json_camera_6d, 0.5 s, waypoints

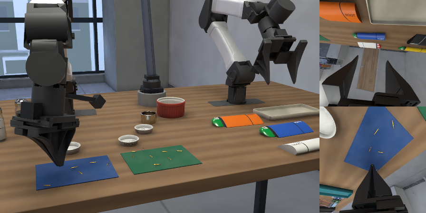R -190 103 641, -9 99 6, 92 10 -39, 1. L 349 -76 966, 10 82 -57, 99 -4 11, 75. Camera 301, 0 -97 -26
{"right": {"position": [-0.190, 0.103, 0.641], "rotation": [0.392, -0.019, 0.920, 0.916, 0.102, -0.389], "gripper": 0.001}, "left": {"position": [0.349, -0.076, 0.966], "rotation": [-0.066, 0.573, 0.817, 0.993, -0.041, 0.108], "gripper": 0.075}}

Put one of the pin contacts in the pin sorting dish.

{"right": {"position": [-0.095, 0.034, 0.800], "rotation": [-0.123, -0.020, 0.992, 0.992, -0.012, 0.123], "gripper": 0.001}, "left": {"position": [0.349, -0.076, 0.966], "rotation": [-0.066, 0.573, 0.817, 0.993, -0.041, 0.109], "gripper": 0.075}}
